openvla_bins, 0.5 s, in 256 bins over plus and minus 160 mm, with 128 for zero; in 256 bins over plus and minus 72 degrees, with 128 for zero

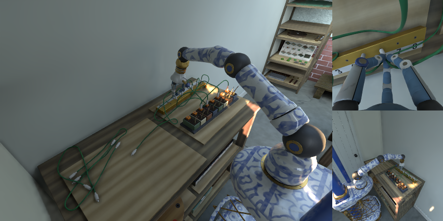R 51 -105 1093, -18 76 63, -98 -13 -12, 2, tips 0 -14 147, 6 2 149, -7 2 149. Base. Camera 1537, -3 -78 -63

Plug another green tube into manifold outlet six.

129 132 134 129 130 125 0 128 128 128 128 128 128 128 128 128 128 128 128
